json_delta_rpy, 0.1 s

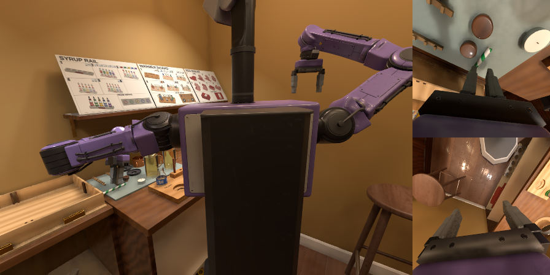R 379 -313 424, 0 0 -100, 0 100 0, 94. L 269 553 52, -31 5 -95, -17 -99 0, 22. Base. Camera -479 62 428, 97 8 -23, 7 -100 -4

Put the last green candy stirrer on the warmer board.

{"left": {"position": {"x": -0.1, "y": 1.6, "z": 0.9}, "rotation": {"roll": 0.4, "pitch": 1.2, "yaw": -3.8}}}
